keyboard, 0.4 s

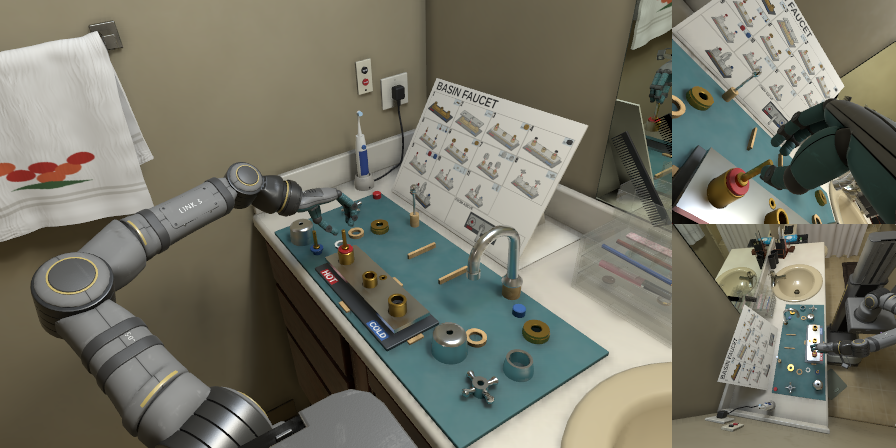R -47 507 782, 38 92 4, 86 -37 34, 21, tips 13 23 104, 20 56 105, 6 56 105. Base. Camera 630, -6 54 84, 99 11 0

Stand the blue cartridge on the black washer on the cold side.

> a40 f11 w46 k2 q2 j13
